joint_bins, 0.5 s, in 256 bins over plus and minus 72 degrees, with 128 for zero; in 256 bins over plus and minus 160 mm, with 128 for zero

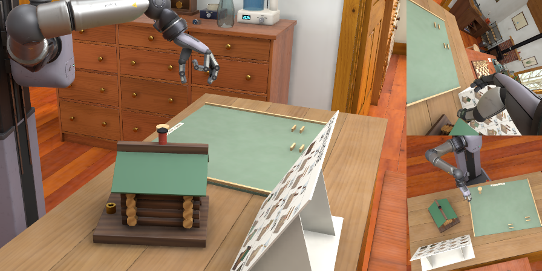R joints 147 62 44 94 -86 -63 17, 543 -314 283, 2 -16 -99, 99 11 0, 50, tips 13 8 105, 20 71 105, 5 70 105, -8 34 56. Torso joints 732. Base. Camera 643 -1543 643, -6 92 -38, 100 7 2

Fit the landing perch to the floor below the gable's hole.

128 128 128 128 128 128 128 158 128 128 128 128 128 128 128 128 128 128 128 128 128 72 20 148
